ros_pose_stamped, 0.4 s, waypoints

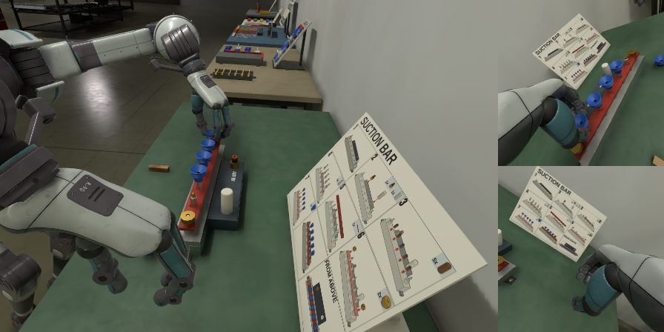R 890 -282 184, 1 0 -100, 96 27 0, 38, tips 21 29 153, 34 87 155, 9 87 154. L 740 226 128, 1 1 -100, -97 26 -1, 26, tips 21 -35 152, 35 -79 154, 9 -84 154. Base. Camera 1069 -444 497, -25 80 -54, 94 33 5
right_pose: {position: {x: 0.8904, y: -0.2823, z: 0.1836}, orientation: {x: 0.604, y: 0.797, z: 0.001, w: 0.003}}
right_gripper: {position: 0.0378}
right_thumb: {thumb_x: 0.0211, thumb_y: 0.0289, thumb_z: 0.1531}
right_index: {index_x: 0.0337, index_y: 0.0871, index_z: 0.1546}
right_middle: {middle_x: 0.0092, middle_y: 0.0871, middle_z: 0.1540}
left_pose: {position: {x: 0.7405, y: 0.2263, z: 0.1284}, orientation: {x: -0.610, y: 0.793, z: 0.001, w: 0.006}}
left_gripper: {position: 0.0259}
left_thumb: {thumb_x: 0.0210, thumb_y: -0.0348, thumb_z: 0.1524}
left_index: {index_x: 0.0348, index_y: -0.0786, index_z: 0.1540}
left_middle: {middle_x: 0.0088, middle_y: -0.0835, middle_z: 0.1539}
base: {forward: 0.0000, left: 0.0000, turn_left: 0.000}

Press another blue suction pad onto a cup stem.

right_pose: {position: {x: 0.8917, y: -0.2819, z: 0.1828}, orientation: {x: 0.604, y: 0.797, z: 0.000, w: 0.002}}
right_thumb: {thumb_x: 0.0210, thumb_y: 0.0291, thumb_z: 0.1531}
right_index: {index_x: 0.0335, index_y: 0.0874, index_z: 0.1548}
right_middle: {middle_x: 0.0092, middle_y: 0.0872, middle_z: 0.1540}
left_pose: {position: {x: 0.7406, y: 0.2271, z: 0.1296}, orientation: {x: -0.610, y: 0.793, z: 0.003, w: 0.003}}
left_gripper: {position: 0.0285}
left_thumb: {thumb_x: 0.0209, thumb_y: -0.0331, thumb_z: 0.1521}
left_index: {index_x: 0.0349, index_y: -0.0792, index_z: 0.1535}
left_middle: {middle_x: 0.0091, middle_y: -0.0853, middle_z: 0.1541}
base: {forward: 0.0001, left: -0.0001, turn_left: 0.000}
